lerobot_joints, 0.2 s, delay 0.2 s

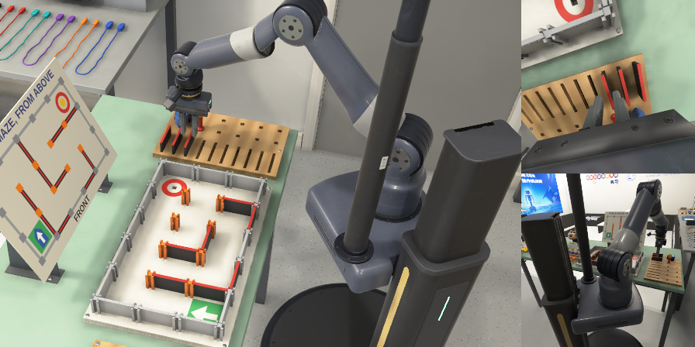R joints -44 55 66 0 60 -103, 455 389 60, -1 0 -100, 53 85 0, 20. Torso joints 507. Base. Camera -840 743 1168, 67 -30 -68, -35 -94 7
{"j1.pos": -44.4, "j2.pos": 54.7, "j3.pos": 65.9, "j4.pos": 0.3, "j5.pos": 59.6, "j6.pos": -103.5, "grip.pos": 18, "t1.pos": 507.4, "forward.pos": 0.0, "left.pos": 0.0, "turn_left.pos": 0.0}

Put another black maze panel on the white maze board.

{"j1.pos": -44.4, "j2.pos": 57.3, "j3.pos": 66.2, "j4.pos": 0.3, "j5.pos": 56.8, "j6.pos": -103.5, "grip.pos": 18, "t1.pos": 507.4, "forward.pos": 0.0, "left.pos": 0.0, "turn_left.pos": 0.0}
